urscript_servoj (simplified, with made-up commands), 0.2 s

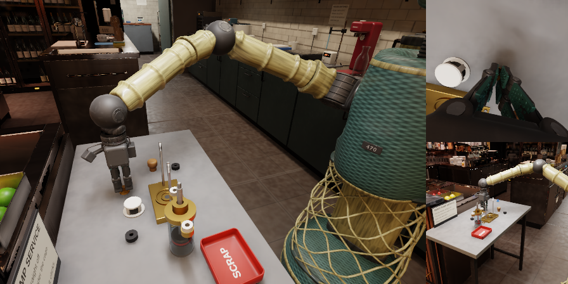R joints 118 35 41 71 -56 -70 -146, 914 -373 35, 0 0 -100, -25 -97 0, 7. Torso joints 481. Base. Camera 1037 231 496, -53 -70 -48, -81 59 3
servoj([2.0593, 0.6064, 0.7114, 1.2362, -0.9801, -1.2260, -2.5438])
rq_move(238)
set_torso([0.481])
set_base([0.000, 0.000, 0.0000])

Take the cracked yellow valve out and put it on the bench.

servoj([2.0491, 0.6054, 0.7066, 1.2371, -0.9822, -1.2101, -2.5432])
rq_move(255)
set_base([0.000, 0.000, -0.0007])
